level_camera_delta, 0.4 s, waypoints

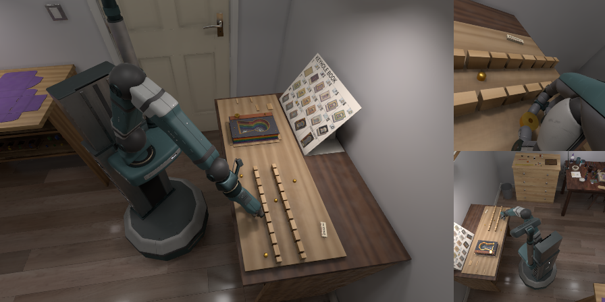R 79 775 354, 13 98 13, 71 0 -71, 9, tips 18 30 106, 18 63 108, 6 44 64. Base. Camera 811, -1 77 63, 100 2 0

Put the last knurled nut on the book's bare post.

R524470533500492500491t500502499i500495498m500501498 B500500500
